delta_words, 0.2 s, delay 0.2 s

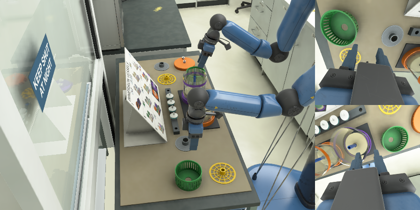R 173 836 1307, -31 95 1, 8 1 100, 33. L 93 893 836, -5 100 3, -1 -3 100, 50. Base. Camera 1026, -3 64 77, 100 5 0

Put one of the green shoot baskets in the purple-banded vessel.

R left 2 down 42 away 85 cw 9 tipright 4 open 17 L right 0 B500500500
